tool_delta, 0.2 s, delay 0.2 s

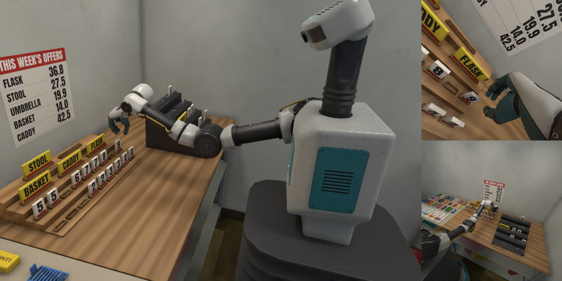R -332 496 1020, 0 96 29, -97 -7 22, 19, tips 15 30 124, 24 64 126, 6 64 126, -10 41 66, -21 39 59. Base. Camera 619, 4 44 89, 100 -9 0

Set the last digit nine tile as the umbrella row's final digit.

R521509515500500502500t500500500i500501500m500500500r500500500l500500500 B500500500
